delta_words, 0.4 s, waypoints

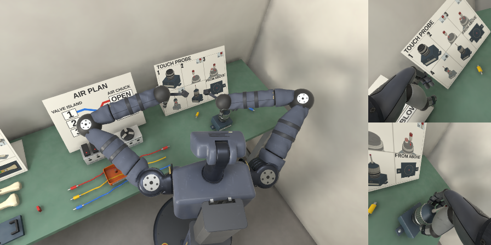R 272 1043 751, 0 100 -1, 61 0 79, 57, tips 15 11 124, 21 83 126, 4 83 126, -13 83 122, -28 85 110. L -44 979 746, 0 100 0, 9 0 -100, 23, tips 15 -28 124, 23 -65 126, 6 -66 126, -10 -41 66, -21 -39 60. Base. Camera 1170, 5 84 54, 100 -5 0

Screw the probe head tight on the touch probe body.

R right 1 near 1 ccw 48 close 1t500500500i500500500r500500500l500500500 L up 1 tipaway 0 close 1t500500500i500500500m500500500r500500500l500500500 B500500500
